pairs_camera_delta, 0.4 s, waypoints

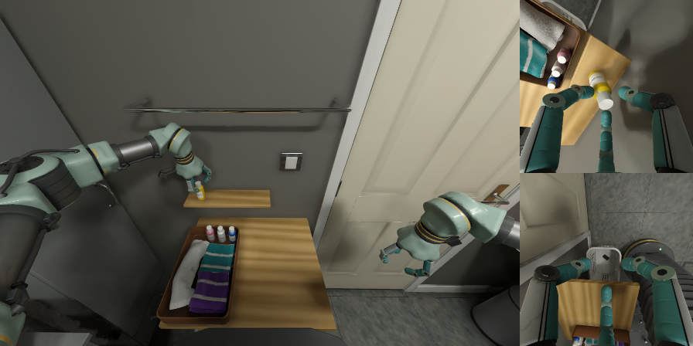R 424 267 534, 0 76 65, -51 56 -65, 51, tips 0 -34 147, 29 17 146, -29 17 147. L -249 42 702, 0 60 80, -86 -41 31, 42, tips 0 29 146, 25 -14 147, -25 -14 147. Base. Head 0 35. Camera 709, 0 -82 -58

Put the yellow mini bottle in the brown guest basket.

R: position x=+0 y=+0 z=+0 grip=+1 thumb thumb_x=+0 thumb_y=+0 thumb_z=+0 index index_x=+0 index_y=+0 index_z=+0 middle middle_x=+0 middle_y=+0 middle_z=+0 | L: position x=+0 y=+0 z=+3 rotation rx=+0.1 ry=+0.0 rz=+0.0 grip=-2 thumb thumb_x=+0 thumb_y=-2 thumb_z=+0 index index_x=-2 index_y=+1 index_z=+0 middle middle_x=+2 middle_y=+1 middle_z=+0 | head pan=-0.1 tilt=+0.0
